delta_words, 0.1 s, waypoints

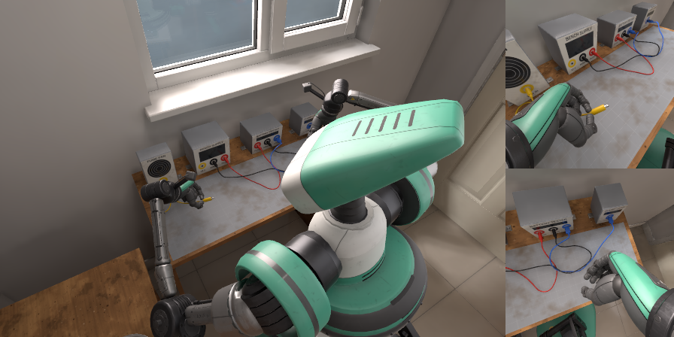R 219 719 820, -35 83 -44, 21 53 83, 13, tips 15 33 124, 21 61 125, 4 61 125, -13 61 121, -28 63 109. L -156 825 617, 52 85 -8, 11 -15 -98, 0, tips 18 -36 106, 19 -53 108, 7 -45 63, -10 -43 57, -22 -42 52. Base. Camera 1648, 1 73 69, 100 -2 0

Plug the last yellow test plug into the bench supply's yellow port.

R right 0 cw 1 close 1t499500500i501500500m501500500r500500500l500500500 L right 2 up 6 away 8 tipnear 2 ccw 8 tipright 1t500497498i501503498m500500500r500501500l500500500 B500500499
